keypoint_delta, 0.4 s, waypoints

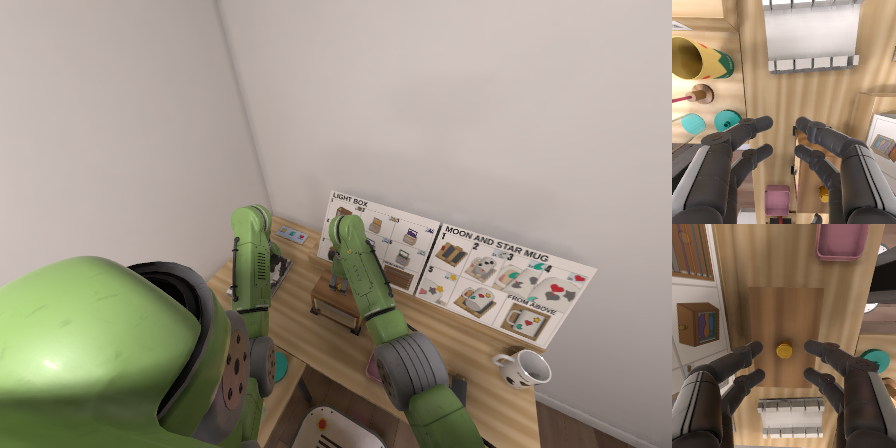R 28 665 391, 0 100 3, -40 2 -91, 45, tips 19 -30 146, 18 30 146, -18 31 147, -18 -31 147. L -206 639 392, 0 100 0, 44 0 90, 24, tips 18 20 147, 18 -20 147, -18 -20 147, -18 21 147. Base. Head 26 45. Camera 1688, 0 71 70, 100 0 0

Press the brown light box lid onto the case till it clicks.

R597474466502500503499500495t500499500i500500500m500500500r500500500 L501500500501500503497500495t500500500i500500500m500500500r500500500 B500500500
